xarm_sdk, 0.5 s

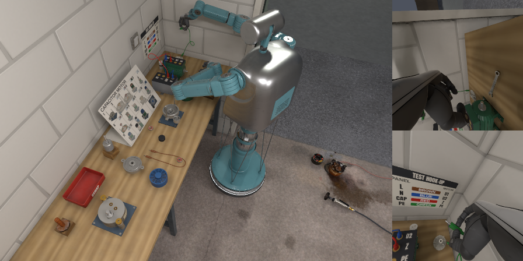R 708 -28 310, 7 24 -97, 97 -22 1, 0, tips 18 36 105, 20 57 107, 6 45 62. L 460 28 156, 77 28 -57, -34 94 0, 14, tips 17 -27 106, 17 -68 107, 6 -44 74. Base. Camera -563 1053 1323, 44 -43 -79, -68 -73 2
right.set_servo_cartesian([707.7, -28.1, 310.2, 179.4, -14.3, 77.2])
right.set_gripper_position(0)
right.move_thumb(17.6, 36.4, 105.4)
right.move_index(20.1, 57.4, 107.4)
right.move_middle(6.2, 45.4, 62.1)
left.set_servo_cartesian([459.9, 28.2, 156.3, -180.0, 55.2, -159.9])
left.set_gripper_position(125)
left.move_thumb(17.2, -26.6, 106.3)
left.move_index(17.2, -67.9, 107.4)
left.move_middle(6.2, -43.5, 74.2)
base.move(0.0, 0.0, 0.0)

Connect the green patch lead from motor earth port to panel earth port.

right.set_servo_cartesian([667.8, -21.8, 409.4, 179.8, -11.8, 84.0])
right.move_thumb(19.8, 44.4, 101.4)
right.move_index(21.1, 46.4, 100.4)
right.move_middle(6.3, 45.4, 62.2)
left.set_servo_cartesian([460.0, 28.4, 156.2, -180.0, 55.2, -159.9])
left.set_gripper_position(126)
left.move_thumb(17.3, -26.3, 106.4)
left.move_index(17.1, -68.0, 107.4)
left.move_middle(6.2, -43.6, 74.3)
